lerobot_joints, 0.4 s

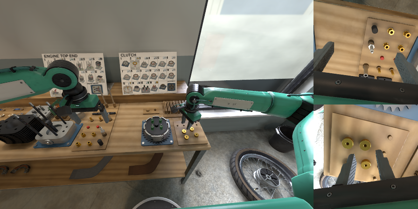R joints 90 48 -93 118 -92 87 -43, 501 -196 74, 0 0 -100, 92 38 0, 36. L joints 113 58 -98 125 105 -92 65, 452 249 201, 1 0 -100, 2 100 0, 110. Torso joints 554. Base. Camera 139 -6 545, 76 -5 -65, -7 -100 0
{"right_j1.pos": 89.7, "right_j2.pos": 48.4, "right_j3.pos": -93.2, "right_j4.pos": 118.2, "right_j5.pos": -92.2, "right_j6.pos": 87.1, "right_j7.pos": -42.8, "right_grip.pos": 32, "left_j1.pos": 112.8, "left_j2.pos": 58.4, "left_j3.pos": -98.4, "left_j4.pos": 125.2, "left_j5.pos": 105.5, "left_j6.pos": -91.9, "left_j7.pos": 65.3, "left_grip.pos": 100, "t1.pos": 553.7, "forward.pos": 0.0, "left.pos": 0.0, "turn_left.pos": 0.0}

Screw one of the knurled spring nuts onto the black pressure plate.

{"right_j1.pos": 87.9, "right_j2.pos": 48.0, "right_j3.pos": -95.6, "right_j4.pos": 117.7, "right_j5.pos": -95.0, "right_j6.pos": 84.4, "right_j7.pos": -65.4, "right_grip.pos": 32, "left_j1.pos": 112.6, "left_j2.pos": 58.4, "left_j3.pos": -98.5, "left_j4.pos": 125.3, "left_j5.pos": 105.2, "left_j6.pos": -91.7, "left_j7.pos": 65.4, "left_grip.pos": 100, "t1.pos": 555.9, "forward.pos": 0.0, "left.pos": 0.0, "turn_left.pos": 0.0}
